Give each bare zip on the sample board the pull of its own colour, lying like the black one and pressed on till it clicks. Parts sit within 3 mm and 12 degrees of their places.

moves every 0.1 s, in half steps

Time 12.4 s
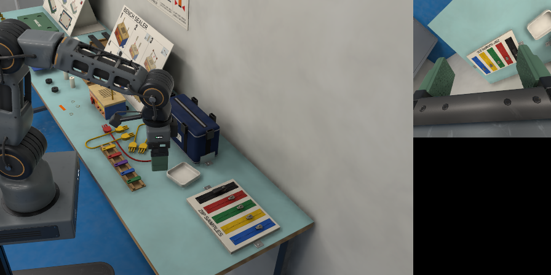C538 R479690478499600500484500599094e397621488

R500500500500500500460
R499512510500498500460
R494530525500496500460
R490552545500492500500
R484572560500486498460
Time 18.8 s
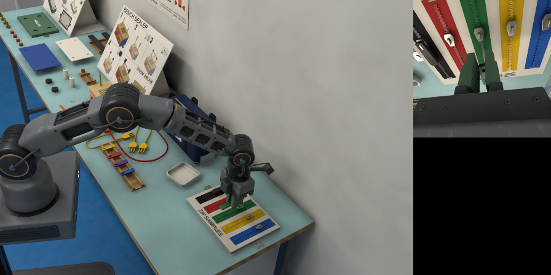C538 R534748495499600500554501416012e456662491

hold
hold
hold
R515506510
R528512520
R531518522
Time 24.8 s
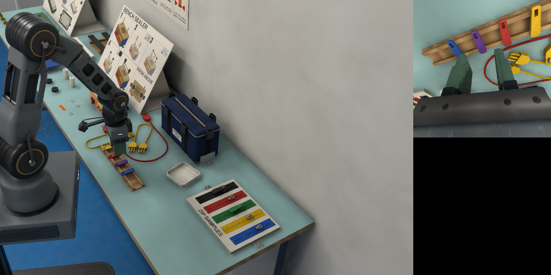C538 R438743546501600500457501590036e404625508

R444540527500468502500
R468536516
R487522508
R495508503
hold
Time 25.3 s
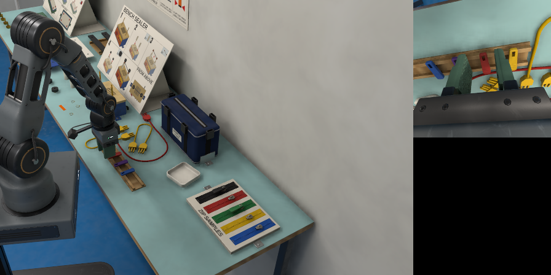C538 R430750550500600499445501583036e405627514

hold
R500510500500500500493
R500518500
R500524500
R500524500
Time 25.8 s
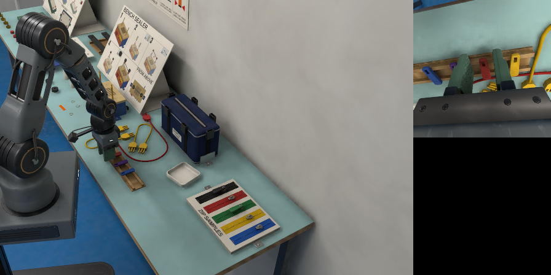C538 R429754550500600499445501583029e406628517

R500518500
R502512500
hold
R500502500
hold
R500500500502500500471
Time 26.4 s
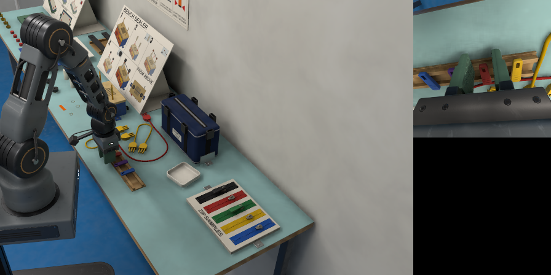C538 R430756550500600500445501583029e408630519

hold
R500500498500500500500
hold
hold
hold
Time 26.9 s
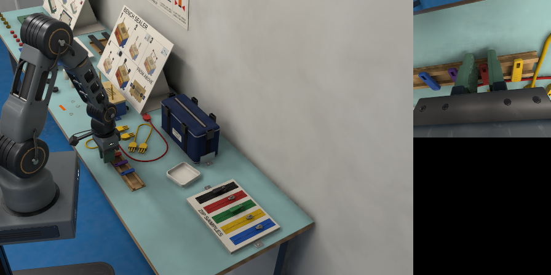C538 R430756550500600500444500583014e408630519

hold
hold
hold
hold
R502478498500502500500
R507456495500508500500
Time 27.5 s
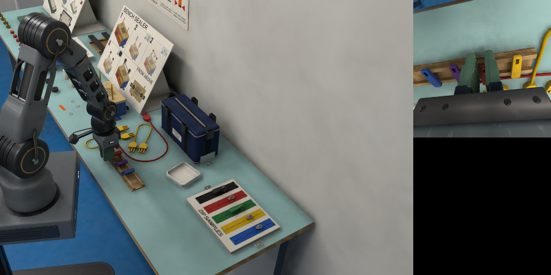C538 R430755550500600500445500583012e407629518

R529442480500528500500
R554440463500552500500
R576450448500572502500
R587462441500582500500
R591474440498588500500
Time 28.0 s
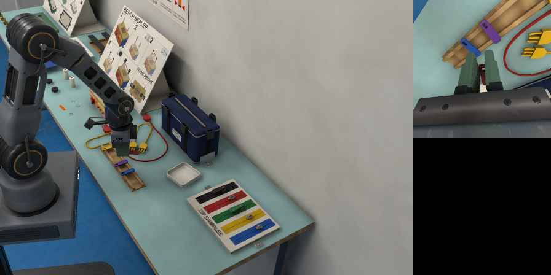C538 R448740538500600501501499600012e405624504

R587482441498590500500
R586486445498592500500
R585490451498590500500
R585494455500590500500
R584496459500590498500
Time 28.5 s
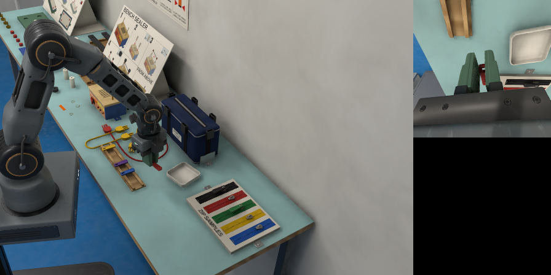C538 R470737524499600501576500565012e414626501

R584500461500590498500
R586502463500592500500
R590504466500592500500
R592506466498590500500
R595510469498590500500
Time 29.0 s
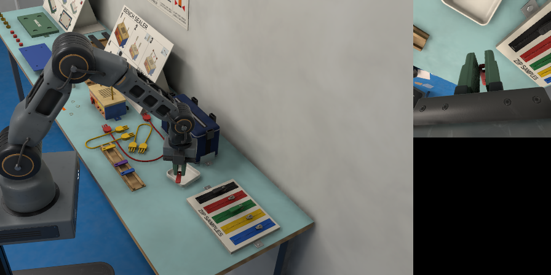C538 R494738515499600500599501485012e428633499

R601514470500590500500
R605518468500588498500
R605524468500584498500
R597534471500572498500
R584542475500556498500
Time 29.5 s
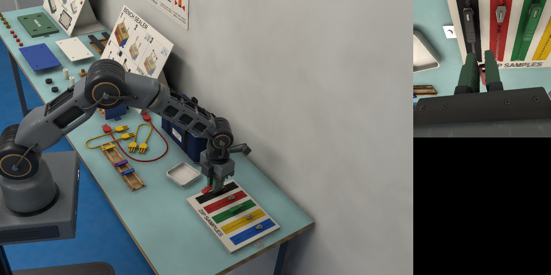C538 R519743507499600500566500424012e447649497

R559542482500532498500
R534536491
R514522498
hold
hold
hold
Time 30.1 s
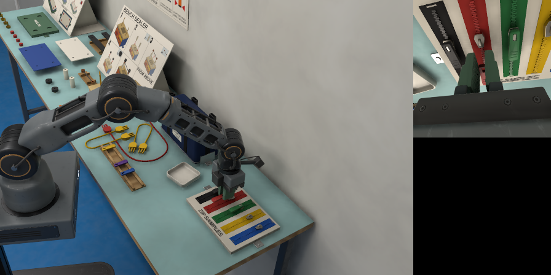C538 R528750505500600500554500416012e454658496

R513502508
R526506516500498500500
R530508520
R526508518500498500500
R518508513500498500500
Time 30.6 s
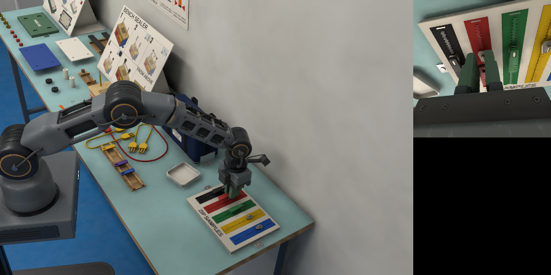C538 R533752509500600500555500417012e457665498

R509508505
R502508500
R500508500
R500510500
R500510500
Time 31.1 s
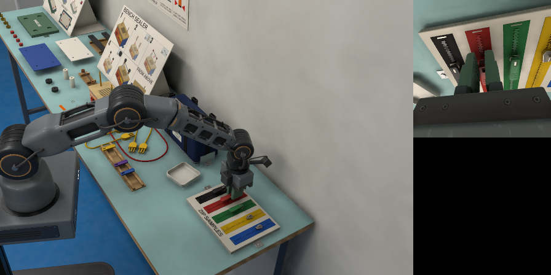C538 R535754509500600500556500417012e458668498

hold
R500502500
hold
hold
R500508500
R500514500
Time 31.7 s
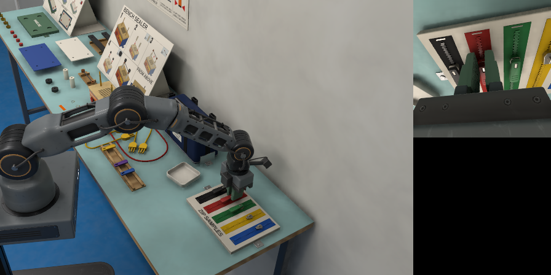C538 R535755509500600500556500417012e459668499

R500520500
R500524500
hold
hold
R498508500
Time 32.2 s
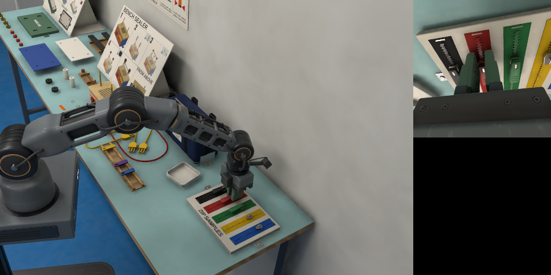C538 R535755509500600500556500417012e459669499

R498496500
R498494500
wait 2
R500496500
R500500500500500500512
hold
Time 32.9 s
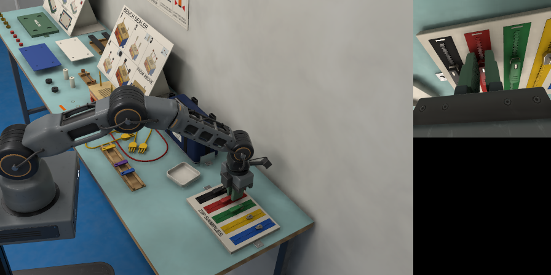C538 R535755509500600500556500417012e459668499

hold
hold
hold
hold
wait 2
R496476501500496500512
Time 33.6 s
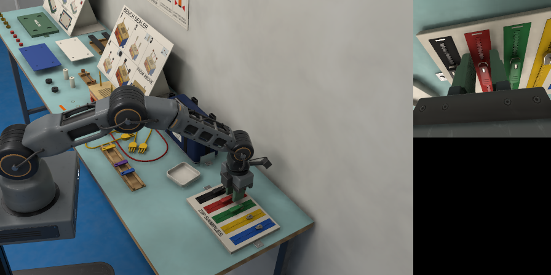C538 R535755509500600500556500417024e459668499

R488452502500488500500
R458440508500462500500
R429442516500434500500
R410450520500416500500
R404466521500406502500
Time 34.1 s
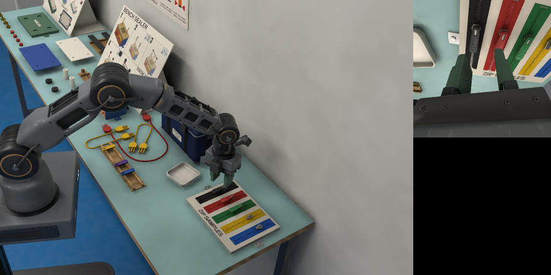C538 R524742512501600500581499442036e447650499

R406480521498404502500
R410486520498404500500
R412490520500404502500
R415492518500404502500
R415494518500404502500
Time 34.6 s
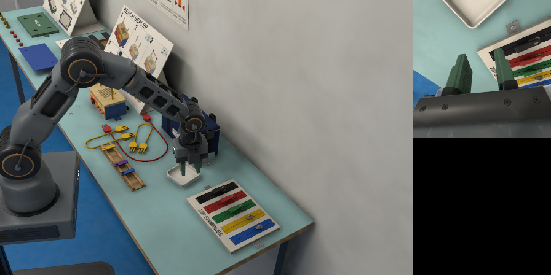C538 R499737517500600500596500528036e431635500

R415496518500404500500
R417500519500404500500
R415504518498404500500
R412506520498404502500
R410508520500404502500
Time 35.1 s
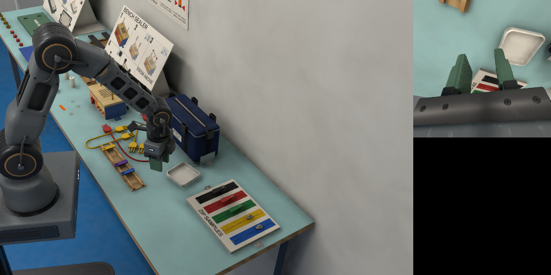C538 R473737523501600500529500596036e417627501

R406514521500404502500
R402522523500408500500
R404534521500416500500
R413542518500428500500
R440544514500458502500
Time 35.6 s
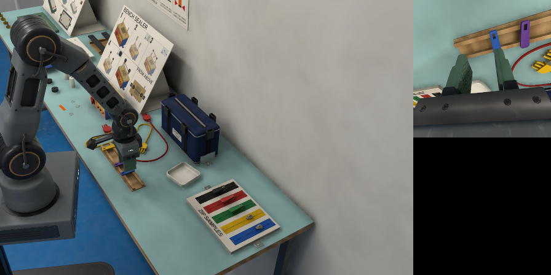C538 R448744528501600500449501586036e407624502

R464538509500486502500
R485522504
hold
hold
R500500500
R500502500500500500493
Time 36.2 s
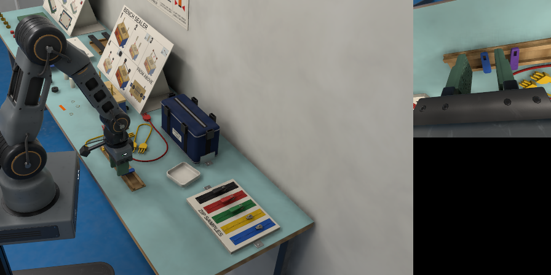C538 R443749529500600500444500583036e409625505

R500510500
R500520502
R500524502
R500524502
R500518500
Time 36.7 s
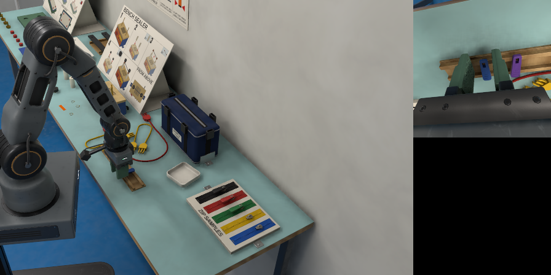C538 R443754530500600500444500583029e413628508

R500512500
R500506500
hold
R500500500
R500500500500500500471
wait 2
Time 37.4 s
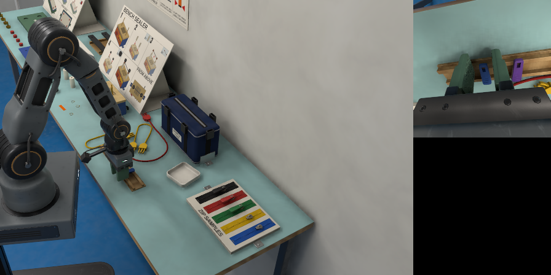C538 R443756530500600500444500583029e415628509

hold
hold
hold
hold
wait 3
R502478498500502500500
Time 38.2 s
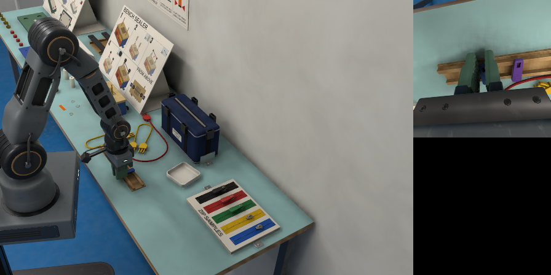C538 R443756530500600500444500583012e415628509

R509456493500508500500
R533444480502528500500
R563444466500550500500
R587452456500570500500
R598464449500582500500
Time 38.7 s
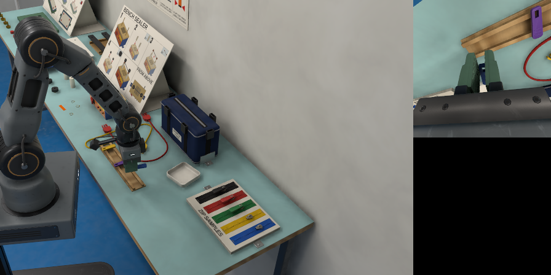C538 R453744525500600500469500595012e410625500

R600474445500588500500
R600482447498590500500
R596486451498590500500
R594490450500592500500
R591492452500592500500
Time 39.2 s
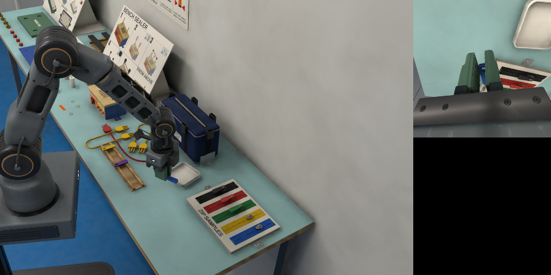C538 R479738511500600500549500587012e421629496

R589494454500592500500
R589498454498592500500
R589500452498592500500
R591502452500592498500
R593502452500590498500
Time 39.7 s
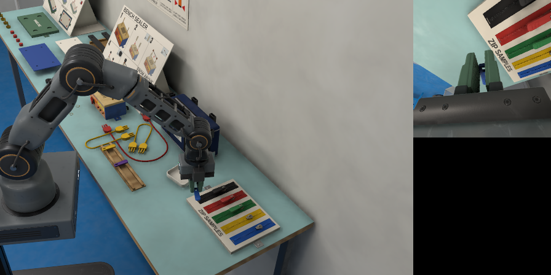C538 R506737497499600500600500509012e436638492

R596506451500590500500
R600512449500590500500
R602518448500588498500
R602522446500582498500
R596532451500570500500
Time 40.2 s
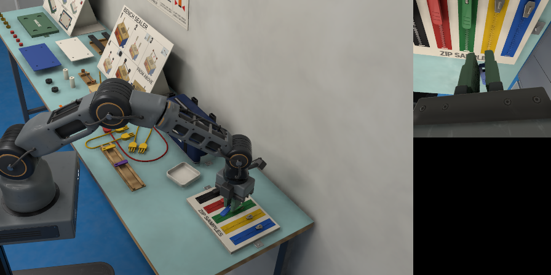C538 R533740482499600501574501433012e454659486

R580540459498554500500
R554542473498530498500
R530538486
R513522496
R504510499
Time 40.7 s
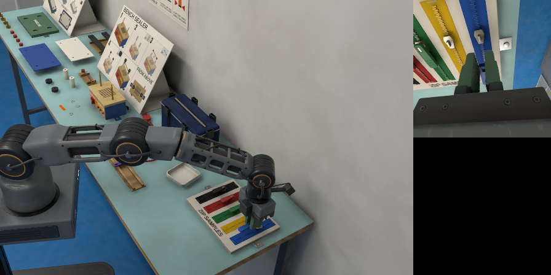C538 R546749476500600500554500416012e463682482

hold
hold
hold
R499498496 B500500501
R499500494500502500500 B501500504
